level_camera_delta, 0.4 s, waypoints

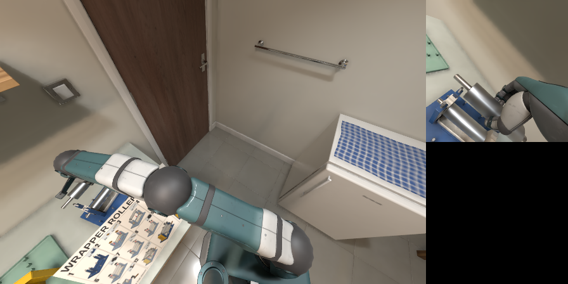R -540 584 228, -2 100 0, -95 -2 32, 33, tips 14 24 124, 20 72 125, 4 72 125. Base. Camera 803, 0 80 60, 100 0 0

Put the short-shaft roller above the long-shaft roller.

R498537493501498500485t504543481i500471490m501483493 B500500500
